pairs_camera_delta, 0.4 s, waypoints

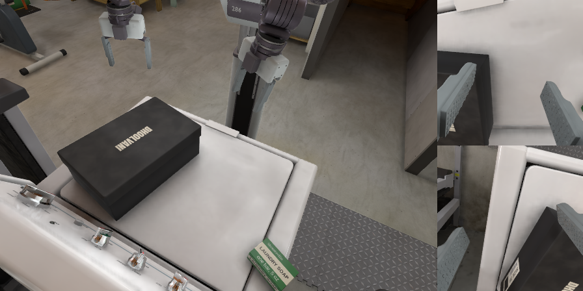R -272 -256 806, -7 67 74, 100 6 4, 104. L 72 -122 672, -24 66 71, 60 68 -43, 75. Camera 635, 7 -67 -74

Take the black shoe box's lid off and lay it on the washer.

R: position x=-16 y=+46 z=-15 rotation rx=+0.8 ry=-11.9 rz=-12.7 | L: position x=-41 y=+53 z=+11 rotation rx=-8.6 ry=+11.1 rz=+24.4
